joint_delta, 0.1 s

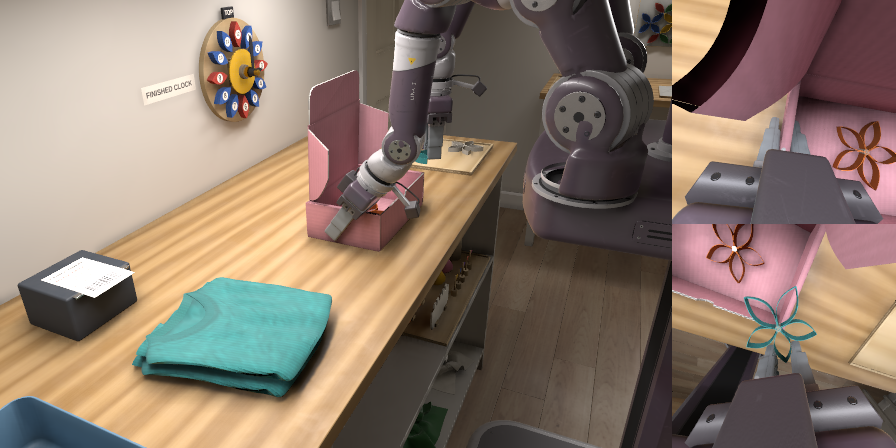R joints -10 19 15 122 -2 24 -20, 368 -139 123, 1 -1 -100, 52 -85 1, 22. L joints -18 26 45 101 28 -28 -12, 477 107 30, 57 5 -82, 0 -100 -6, 15. Torso joints 733. Base. Camera 46 940 492, 41 -80 -43, -89 -45 -3

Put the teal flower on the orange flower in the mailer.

R410549487432519531571499 L498505505497500487502497 B500500500
